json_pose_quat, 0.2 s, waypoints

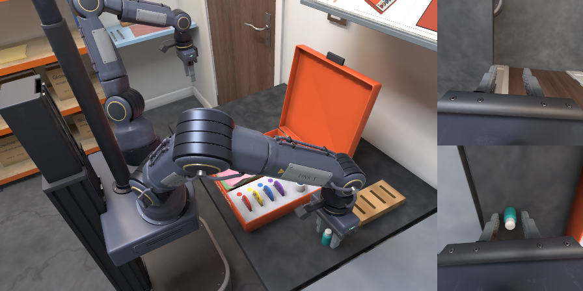R 397 -479 33, 0 0 -100, 0 100 0, 40. L 351 317 149, 0 0 -100, 0 100 0, 47. Base. Camera 28 -776 725, 26 71 -65, 90 -43 -10
{"right": {"position": [0.397, -0.479, 0.033], "rotation": [0.002, 0.000, 1.000, 0.000], "gripper": 0.040}, "left": {"position": [0.351, 0.317, 0.149], "rotation": [0.001, 0.000, 1.000, 0.000], "gripper": 0.047}, "base": [0.000, 0.000, 0.000]}

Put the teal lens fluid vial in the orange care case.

{"right": {"rotation": [0.000, -0.001, 1.000, 0.001], "gripper": 0.000}, "left": {"position": [0.352, 0.317, 0.148], "rotation": [0.002, 0.004, 1.000, -0.004]}}
